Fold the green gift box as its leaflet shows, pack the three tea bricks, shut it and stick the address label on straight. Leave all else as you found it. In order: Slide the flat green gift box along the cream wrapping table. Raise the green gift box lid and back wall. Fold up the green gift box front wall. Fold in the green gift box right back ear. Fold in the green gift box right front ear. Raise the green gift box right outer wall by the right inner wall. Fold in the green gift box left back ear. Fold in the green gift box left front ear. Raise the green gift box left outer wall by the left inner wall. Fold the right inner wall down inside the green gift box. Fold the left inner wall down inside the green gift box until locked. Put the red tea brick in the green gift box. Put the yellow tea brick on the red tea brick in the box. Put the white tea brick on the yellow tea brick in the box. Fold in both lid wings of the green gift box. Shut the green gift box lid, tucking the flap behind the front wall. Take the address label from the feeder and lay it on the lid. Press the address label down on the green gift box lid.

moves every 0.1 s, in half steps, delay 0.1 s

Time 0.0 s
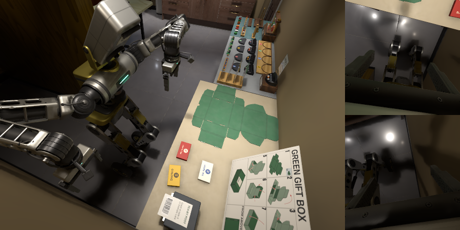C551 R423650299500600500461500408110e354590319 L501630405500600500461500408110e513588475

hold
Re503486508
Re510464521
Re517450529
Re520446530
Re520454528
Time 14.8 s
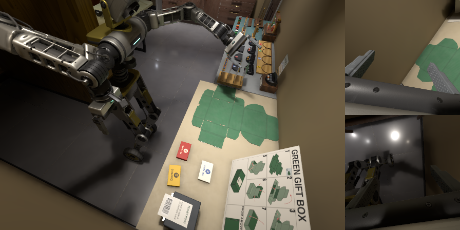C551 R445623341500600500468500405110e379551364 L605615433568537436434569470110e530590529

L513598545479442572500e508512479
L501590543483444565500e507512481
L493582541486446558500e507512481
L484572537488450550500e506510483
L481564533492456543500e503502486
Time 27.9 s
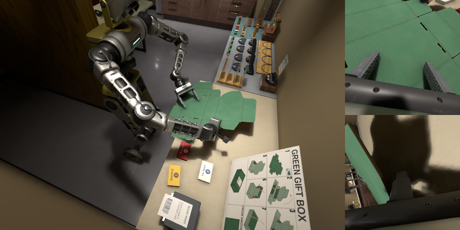C551 R570684376558558557482577439000e471626351 L535685420547550427412516455091e521633527

R500494504494488481500 L504516504511498523500
R500494504494488481500 L504516504512498524500
R499494502494488481500 L504518502512498526500e524462483
R499494502492488480500 L502518501510498525500
R499494502492488480500 L501518503507500521500
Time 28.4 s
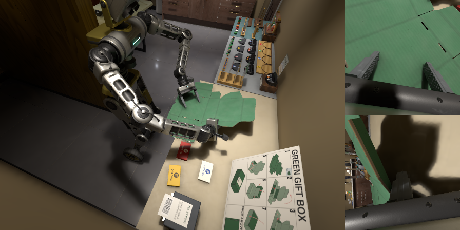C551 R569683377561552560503574433000e469630351 L536686420537564432411504455091e526625524

R501494503493488483500 L500518504504500518500
R499496502496492487500 L497516505504498513500
R499496502496494489500
R499498502
hold
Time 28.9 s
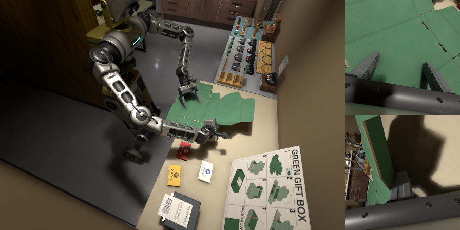C551 R569682377563547562517570430000e467632351 L536686420533567434410500456091e527622523

hold
R498496504503496495500 L498518504
R493488505504494488500 L497520505
R487478507505490480500 L494524508503500508500
R484470510508484475500 L495526509
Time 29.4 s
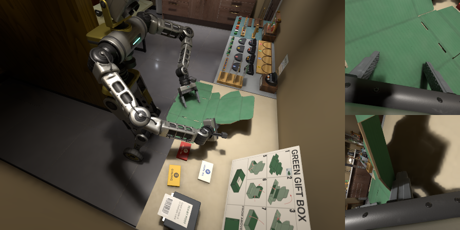C551 R568679378564540566526569433000e465633351 L535686420532567433410500456091e527622523

R479464510509480478500 L496526507
R472460511512478481500e490514502
R464456513517476488500e486514502
R454458520521478497500
R446462522523476503500
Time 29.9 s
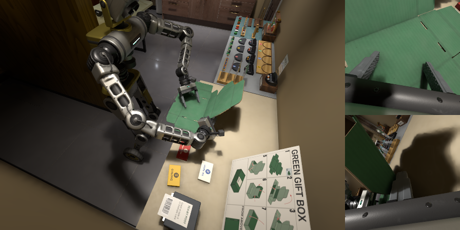C551 R560669381555523580547571447000e463637351 L535686420532567433410500456091e527623523

R441472524521474508500e482510495
R443484525514472512500
R444494523509472513500
R438506525497474514500
R433518527488478514500
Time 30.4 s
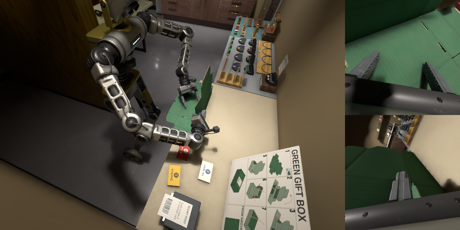C551 R543664389530517594550581470000e457638348 L535686420532567433410500456091e527623523

R444522521486484511500
R461520514489490508500
R481514506
R497506501
R519494494504504497500
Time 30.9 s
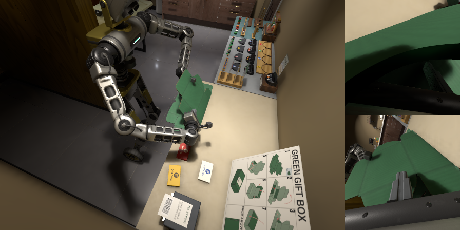C551 R533668392521525594547582467000e452638345 L535686420532567433410500456091e527623523

R539486486510508494500
R561484477512516490500
R577484472510524485500e530500520
R578496470501530485500e524498514
R573510470491532487500e515500510
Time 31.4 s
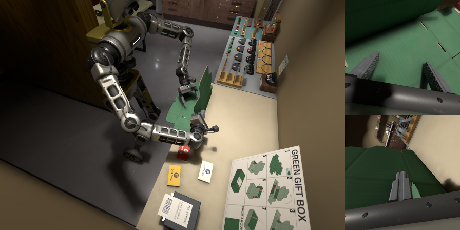C551 R547664387536516592550579466000e458638349 L535686420532567433410500456091e527623523

R570526473483530489500
R566536475479526494500
R552534481479520496500
R533528488485514499500
R517516493
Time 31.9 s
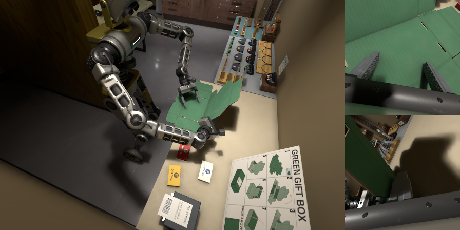C551 R563671380558527577545568443000e463638353 L535686420532567433410500456091e527623523

R506508496497502501500
hold
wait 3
R503502499
hold
R504502500
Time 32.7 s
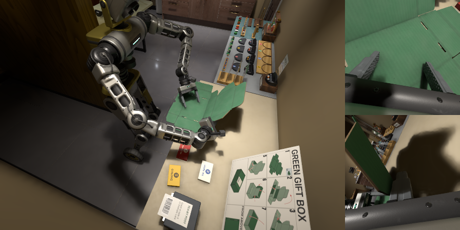C551 R564672380559528576544568441000e464638353 L535686420532567433410500456091e527623523

hold
hold
hold
R488498483498502504500
R475492465497504505500 L499524506
R461486444495506509500 L497516505
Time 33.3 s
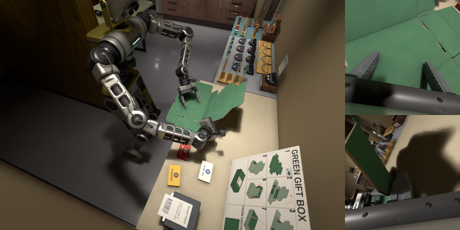C551 R563672379559529576543568441000e463638352 L535686420532567433410500456091e527623523

R450484435493506510500 L497504505502498505500
R447488451490510515500e437470443 L498486504501500503500
R450494479487512521500 L501468498503504499496
R453500503486516524500 L505470494507514499500
R455504518485518526500 L507488490511524501493
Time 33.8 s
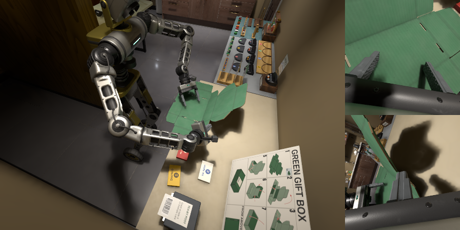C551 R549668367560544566527567431000e444629337 L535682420531568434409501458087e529617523

R453506526485518526500 L510498489515528501500
R453506526485516526500 L510502489517530502495e523418446
R452506525485518526500 L513502488517532502500e519404431
R453506523486518527500e489476490 L512502490517532502495e509404424
R463504520489514521500e496472491 L506502492514526503500
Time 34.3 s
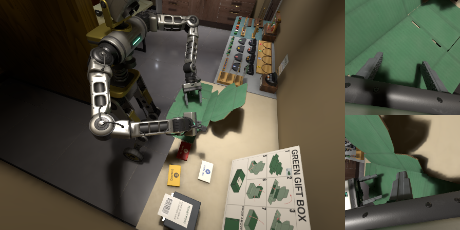C551 R536670374557567548498559419000e436618330 L538682417512578438401504486073e534595508

R473504513492510516500e502470492 L509500496511516501500
R477502511491510513500 L517500497508512497500e493464461
R476504512491510513500 L511500496508514497496e502512501
R469504518489512517500 L505502494513520502500e508548524
R458506526487514521500 L509502491514528503495e507556517
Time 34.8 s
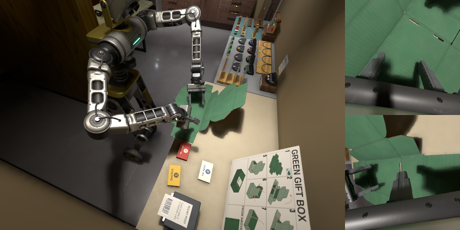C551 R528671378550579535481550415000e436613329 L541682416503583445400506503069e533590500

R453508535484514519500 L511502492517532502500e504550502
R452510545481514515500 L513502493517534502496e501538485
R453514557479512510500 L513504493515532501500
R455518567479508505500 L511506492515530501500
R455520576479506501500 L506516492512520499500
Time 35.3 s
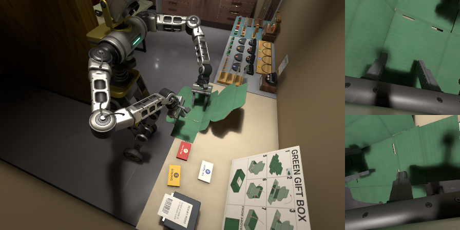C551 R516673390542590515465531412000e444616332 L544682414487591460405501532060e533600496

R457522581479504498500 L501530494504508500500
R458520584478504495500 L500532496500502500500
R458522584476504495500 L500524496
R459526580477502493500e578556584 L499514497
R465534574479502492500e566556591
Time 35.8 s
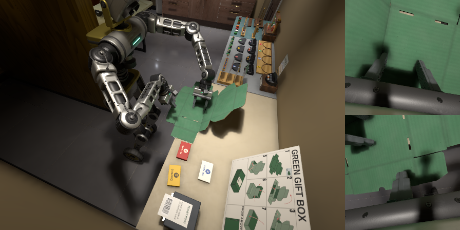C551 R504679413545589494462513408000e464631348 L545687412485592464408500539059e532604493

R475536559486502493500e543550580
R484534541489502495500
R494522521
R499508506498500499500
hold
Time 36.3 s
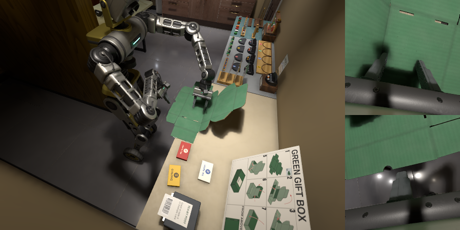C551 R499687425549586484461505408000e471639361 L545687412485592464408500539059e532604493

hold
hold
hold
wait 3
R501506498497500496500
R502514496493500492500
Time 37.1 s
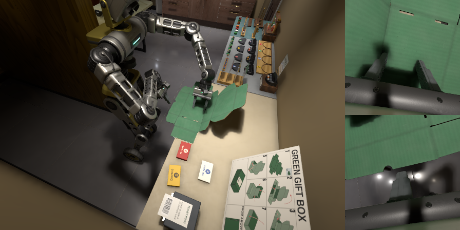C551 R499687425550585484461505408000e471640361 L545687412485592464408500539059e532604493

R504526497488500485500
R507534495485500481500
R521536490490500488500
R531536487496498496500
R529528488e503492495
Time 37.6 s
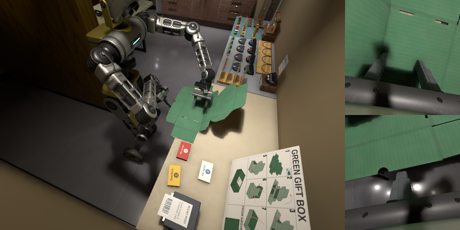C551 R502694423559577476462500408000e470643365 L545687412485592464408500539059e532604493

R521516490500500500500
R512498495
R505480498
R503458499
R503444499
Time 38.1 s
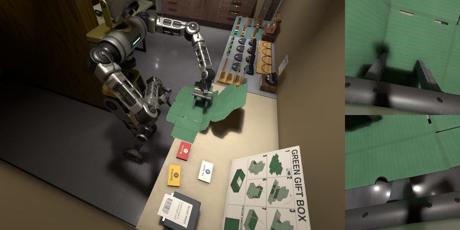C551 R506693422559577476462500408000e471640363 L545687412485592464408500539059e532604493

R511440496e517474493
R521440493501500503500e519466489
R532446489503500504500e514466485
R541454485502500505500
R550466480502500505500
